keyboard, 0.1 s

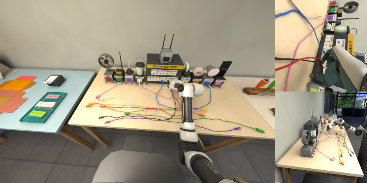R 284 514 515, 34 68 65, -89 0 46, 2, tips 18 35 106, 18 58 108, 7 45 62, -11 43 56, -22 42 51. Base. Camera 582, 0 74 68, 100 1 0

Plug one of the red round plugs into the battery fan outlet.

> a19 r2 w6 q4 x2
